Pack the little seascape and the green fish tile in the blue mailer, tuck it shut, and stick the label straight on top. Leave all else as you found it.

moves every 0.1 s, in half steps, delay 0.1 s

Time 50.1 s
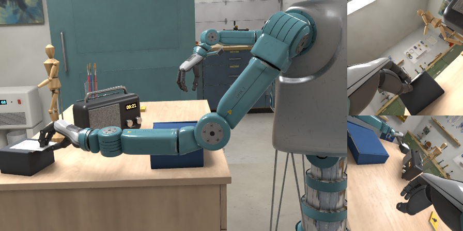C515 R516571633500600500408500461020t515529624i521564626m504564625e608525655 L406588519423559524556581482004t515464626i521445626m504445626e526573491

Lt502484494i499511496m501504497
L500498500i499511496m500505497
L504488498t501487495i499512496
L508472496500500500500m500505498
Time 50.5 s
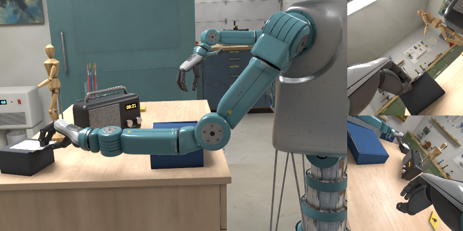C515 R516571633500600500408500461020t515529624i521564626m504564625e608525655 L406587519423559524556581482000t515459624i522446626m504445625e526573488

L518460496t501490496
L526462494t501491497
L530460492500502497500
L533440494499502494500
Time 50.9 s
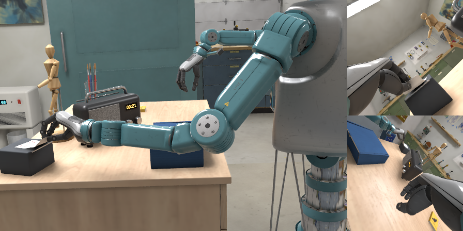C515 R516570632500600500408500461020t515529624i521564626m504564625e608525655 L410580518423558524556581483000t515458623i522449626m504446625e524564466

L545424495497502490500
L561420504497504490500
L576434520497506490500e497412429
L588456538499510494500e503436451
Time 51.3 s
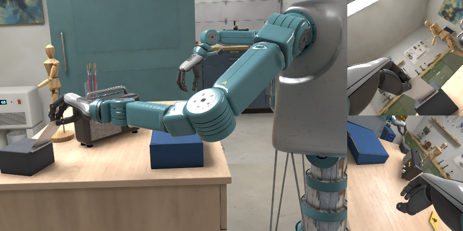C515 R516571632500600500408500461020t515529624i521564626m504564625e608525655 L421565517426563524560578480000t515459623i522449626m504446625e522546448

L594472550500512497500
L598476555500512500500
L597478557500512500500
L596480559500512500500
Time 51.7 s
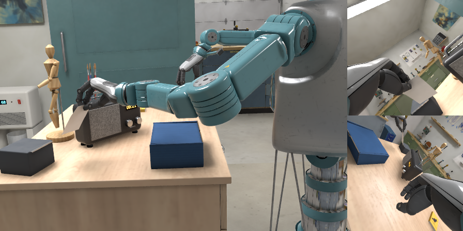C515 R516571633500600500408500461020t515529624i521564626m504564625e608525655 L441559528429564529559577475000t515459623i522449626m504446625e523540443

L593480562500512500500e499508504
L591482565500512500500e497520515
L589484568501512498500e496536527
L586488572501512498500e497552539
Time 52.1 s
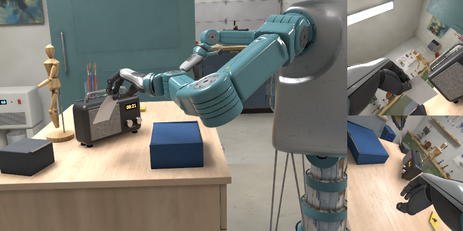C515 R516570633500600500408500461020t515529624i521564626m504564625e608525655 L460555541432564535557577470000t515459623i522449626m504446625e523544446

L583492577500512500500e496562551
L581492580502514501500e496564564
L578494580502514501500e498564572
L577496582500512500500t502491497m500505497e499562580
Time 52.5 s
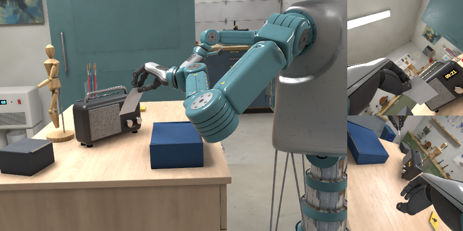C515 R516571633500600500408500461020t515529624i521564626m504564625e608525655 L478553557435564541554577466000t515459623i522449626m504446625e523558458

L568496573500510500500
L556496560500510500500
L535498537
L514498518500504500500
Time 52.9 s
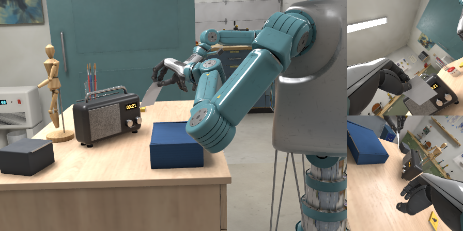C515 R516571633500600500408500461020t515529624i521564626m504564625e608525655 L491552571438564545552577462000t515459624i522449626m504447624e523567472

hold
hold
hold
hold
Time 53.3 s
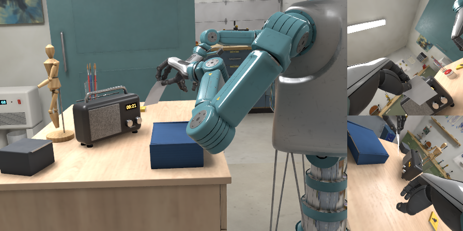C515 R516571633500600500408500461020t515529624i521564626m504564625e608525655 L492552572439564546551577461000t515459624i522449626m504447624e523567472

B500500501
B499498507
B498496518
B496493531
B494490543
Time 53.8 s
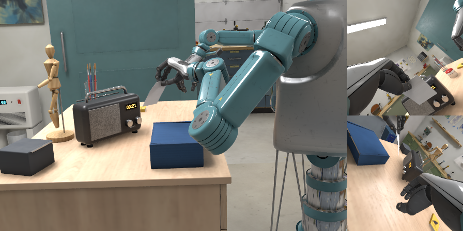C515 R514571629500600500409500458020t515529624i521564626m504564625e604525655 L492552568437564544553577463000t515459624i522449626m504447624e528567468

B493488554
B493486562
B492484568
B491483573
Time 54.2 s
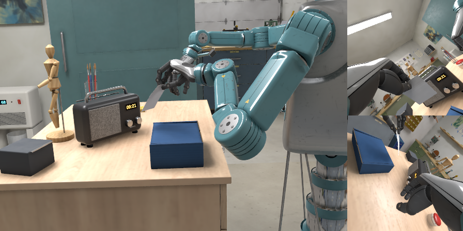C515 R505571613500600500418500443020t515529624i521564626m504564625e588525653 L494552549431564533558577473000t515459624i522449626m504447624e548567455

B491483575
B491483575
B492483572
B492484567
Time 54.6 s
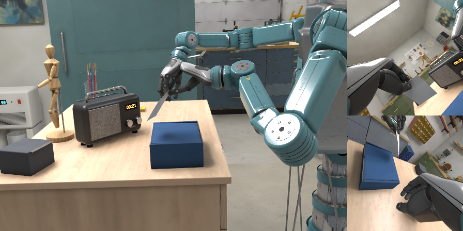C515 R497571588500600500433500426020t515529624i521564626m504564625e569525647 L501552523425564516563577487000t515459624i522449626m504447624e575567445

B493486560
B494489551
B495491540
B497494528
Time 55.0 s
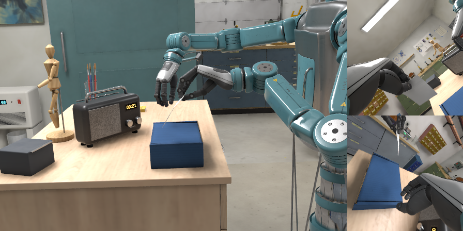C515 R495571569500600500447500415020t515529624i521564626m504564625e556525640 L510552506423564503564577498000t515459624i522449626m504447624e595567442

B498497516
hold
hold
hold
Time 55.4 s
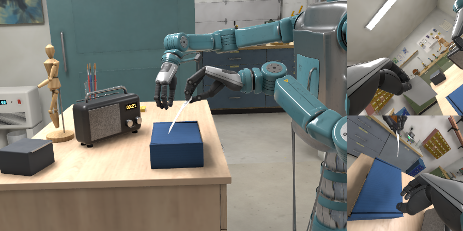C515 R495571564500600500451500413020t515529624i521564626m504564625e554525638 L513552502423564499564577500000t515459624i522449626m504447624e598567441

hold
hold
L496504527
L490510555503498500500
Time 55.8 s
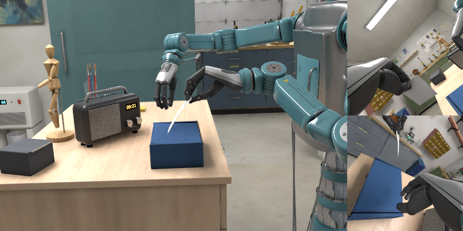C515 R495571564500600500450500413020t515529624i521564626m504564625e555525638 L513552502423564499564577500000t515459624i522449626m504447624e597568443

L483514582503496500500
L480516596503496500500e457538602
L480518606503496500500e458530607
L480518606503496500500i498510495e465522608
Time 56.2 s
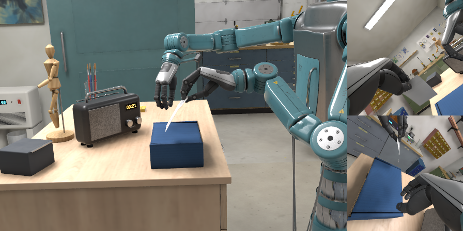C515 R495571565500600500450500413020t515529624i521564626m504564625e554525638 L509555520424564499564576503000t515459624i522449626m504447624e589576463

L483522603504496501500e475514600
L486528591504496501500e486508586
L497540562
R500502497 L508552533
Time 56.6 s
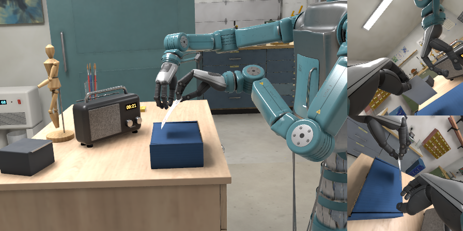C515 R495571565500600500450500413020t515529624i521564626m504564625e555525638 L506560540423564498564576507000t515459623i520449625m504447624e586578481

R498512479 L515562513500500500500
R494526457 L518564503
R497540436 L517558500
R498544427500498500500 L514548498e518508488
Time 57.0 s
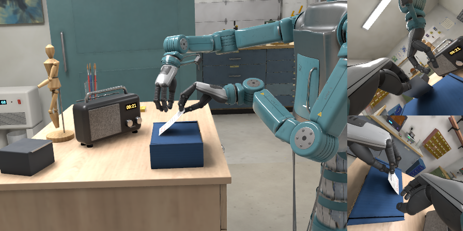C515 R494574559500600500450500413020t515529624i521564626m504564625e552528632 L509573543423564498564577508000t515459623i520449625m504447624e592581481

R502540435 L514540500e513506489
R503532451 L513532499
R501522474 L509518501
R501520491 L504506501
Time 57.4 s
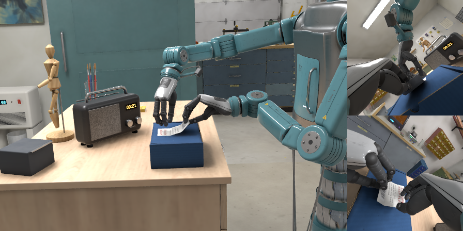C515 R495582546500600500451500413020t515529624i521564626m504564625e551531623 L512580543423564498564577508000t515459624i520449625m504447624e595582479

R502518501
R502518501 Lt502494498i500508497m501503498
R500512500 Lt501498499i500503499m500501499
R500510500 Lt500501500i500499500m500499500
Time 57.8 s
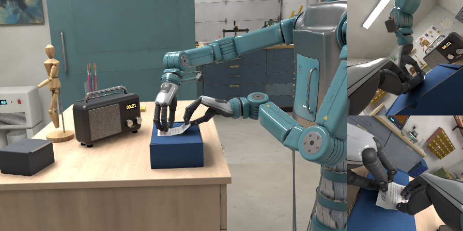C515 R495585546500600500451500413021t515529625i521564626m504564625e551532622 L512581543423564498564576507000t515459624i520449625m504447624e595582479

Rt500501500 L500498500t500501500i500498500m500498500
Lt500501500i500498500m500497500
Lt500502500i500497500m500497500
Lt500505500i500493500m500494501
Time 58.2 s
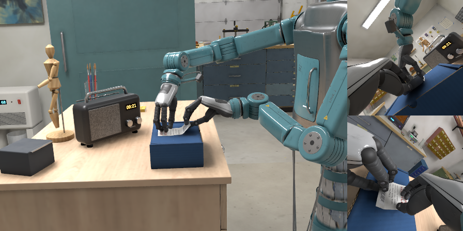C515 R495585546500600500451500413020t515529624i521564625m504564625e551532622 L512581543423564498564576507001t515462624i520447625m504445624e595582479

Lt500508500i500491500m500494501
Lt500508499m500495501
Lt500506499
hold
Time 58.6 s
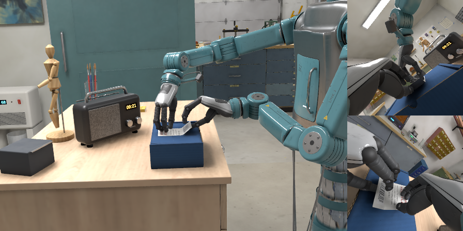C515 R495585546500600500451500413020t515529625i521564625m504564625e551533622 L512581543423564498564576507018t515471624i520438625m504438625e595582479

Rt499502499 L504498501t500501500i501499500m500499500
L507498500
L510498500t500498500
R500508503t500501500m501501501 L516498502
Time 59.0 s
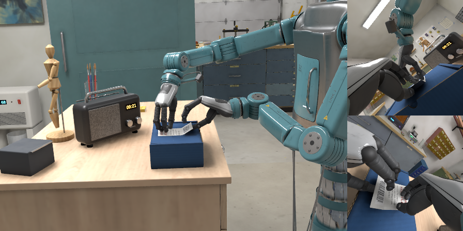C515 R495585546500600500451500413018t515530624i521563625m504563625e551533622 L512581543423564498564577508022t515474624i521437625m504437625e595583479

Rt500500501 L526498501t499497500
Rt500499501m500502501 L533496502t499497500
Ri500502500 L543494501t499497500
R503502502t499495500i500506500m500507501 L546492494t499503499i500495500m500495500
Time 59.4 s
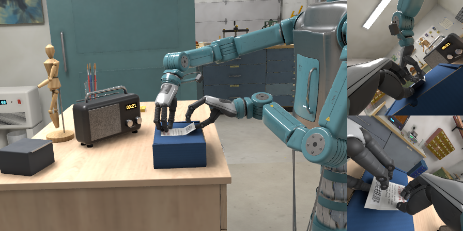C515 R495585546500600499451500413018t516530625i521563625m505563625e551533622 L517581543423564498564577508020t516472625i521437625m504437625e598584478

R513484499t499491500i500510500m500510501 L543488471500502497500t499510499i500490500m500489500
R529468494t499490500m500509501 L528486444499504492500t500510500i500490500m500489500e516492440
R554472487t500496500i500503501m500503500 L507484414497508483500t500506500e502476411
R568494484i500499500m500499499 L493480397496512478500e495460390
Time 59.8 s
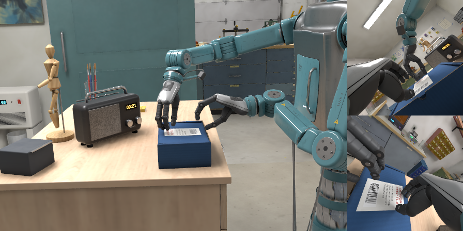C515 R499581545500600500451500413036t515522625i521572625m504573626e552531626 L524578535426567499567574506038t515480624i521427625m504427625e602582467

R550514489t500502500m500498499 L488478393496514475500e493446382
R525524493 L489480399496514475500e494436388
R508528499i500499500m500499500e503508502 L490484417496512478500e497438407
R504526501 L493488441497508483500e499450436
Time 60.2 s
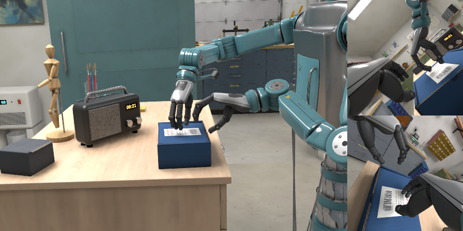C515 R508584543500600500451500413033t515523625i521571625m504571625e552533628 L522574513439579503579561496040t515480624i521426625m504425625e601570444

L498494472e500472468
hold
hold
hold
